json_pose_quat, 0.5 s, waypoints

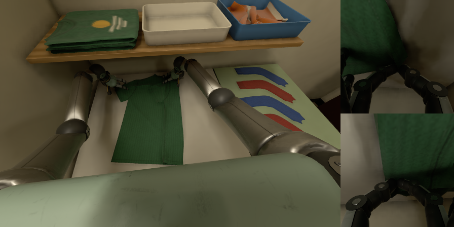R 808 -128 770, 44 0 -90, 0 100 0, 0, tips 0 -9 144, 23 100 131, 0 6 146, -23 97 134. L 767 317 785, 43 0 -90, 1 100 1, 0, tips 0 11 146, 23 -77 145, 0 -6 148, -23 -77 145. Base. Head -6 59. Camera 123 -7 1413, 51 -6 -86, -11 -99 0
{"right": {"position": [0.808, -0.128, 0.770], "rotation": [0.223, 0.000, 0.975, 0.001], "gripper": 0.000, "thumb": [0.000, -0.009, 0.144], "index": [0.023, 0.100, 0.131], "middle": [0.000, 0.006, 0.146], "ring": [-0.023, 0.097, 0.134]}, "left": {"position": [0.767, 0.317, 0.785], "rotation": [0.219, 0.006, 0.976, 0.002], "gripper": 0.000, "thumb": [0.000, 0.011, 0.146], "index": [0.023, -0.077, 0.145], "middle": [0.000, -0.006, 0.148], "ring": [-0.023, -0.077, 0.145]}, "base": [0.000, 0.000, 0.000], "head": [-0.110, 1.026]}

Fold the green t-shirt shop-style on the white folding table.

{"right": {"position": [0.808, -0.128, 0.767], "rotation": [0.222, 0.000, 0.975, 0.001], "thumb": [0.000, -0.010, 0.144], "middle": [0.000, 0.007, 0.146], "ring": [-0.023, 0.101, 0.131]}, "left": {"position": [0.767, 0.319, 0.786], "thumb": [0.000, -0.008, 0.137], "index": [0.023, -0.077, 0.146], "middle": [0.000, 0.021, 0.133], "ring": [-0.023, -0.078, 0.146]}}
